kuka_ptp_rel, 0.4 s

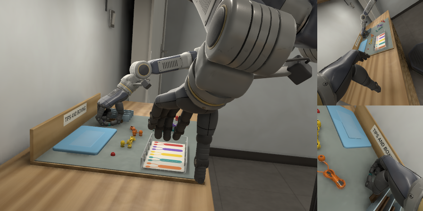R joints 39 75 -98 68 86 -38 -11, 623 -150 8, 4 3 -100, 78 62 5, 1, tips 18 34 106, 19 57 108, 6 44 73, -10 40 65, -21 39 58. L joints 15 107 113 90 -95 -115 -165, 349 393 145, 8 -18 -98, -40 89 -20, 96, tips 15 12 123, 21 -106 124, 4 -106 125, -13 -107 122, -28 -104 102. Torso joints 508. Base. Camera 352 852 313, 10 -97 -21, -99 -11 8

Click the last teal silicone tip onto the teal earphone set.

R: PTP_REL {A1 0.06, A2 0.35, A3 0.19, A4 0.31, A5 0.01, A6 -0.33, A7 0.29}
R: GRIP(0.0)
R: SET_ring({ring_x 0.0, ring_y 1.0, ring_z -1.4})
R: SET_little({little_x -0.4, little_y 1.0, little_z -0.9})
